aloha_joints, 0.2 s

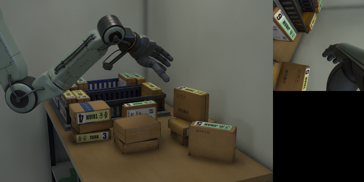R joints 34 16 116 38 -84 -96, 642 -223 238, 66 -42 -63, 54 84 -1, 115, tips 19 -31 137, 27 145 136, 5 145 137, -16 145 132. Torso joints 617. Base. Camera -23 -1221 521, 46 84 -27, 88 -48 -1
[0.587, 0.279, 2.028, 0.663, -1.459, -1.682, 1.00, 0.019, -0.031, 0.137, 0.027, 0.145, 0.136, 0.005, 0.145, 0.137, -0.016, 0.145, 0.132, 0.617, 0.000, 0.000, 0.000]

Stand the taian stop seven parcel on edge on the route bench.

[0.506, 0.242, 2.144, 0.423, -1.499, -1.366, 1.00, 0.020, -0.033, 0.135, 0.027, 0.145, 0.136, 0.005, 0.144, 0.137, -0.016, 0.145, 0.133, 0.617, 0.000, 0.000, 0.000]
